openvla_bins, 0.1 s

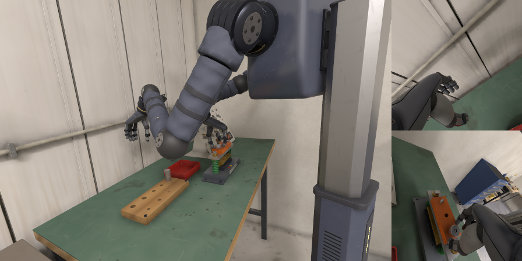R 99 63 825, 8 97 21, 98 -12 18, 21, tips 15 22 124, 15 72 125, 7 44 74, -10 40 66, -21 39 59. L -250 34 847, 8 97 21, 87 4 -49, 59, tips 15 -10 125, 21 -84 126, 4 -84 126, -12 -84 122, -28 -86 110. Base. Camera 1206, -8 -97 -21

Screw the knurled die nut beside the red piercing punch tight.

128 128 128 128 128 128 57 128 128 128 128 128 128 128 128 128 128 128 128 128 128 128 128 128 128 128 128 128 158 128 128 128 128 128 128 128 128 128 128 128 128 128 128 128 128 128 128
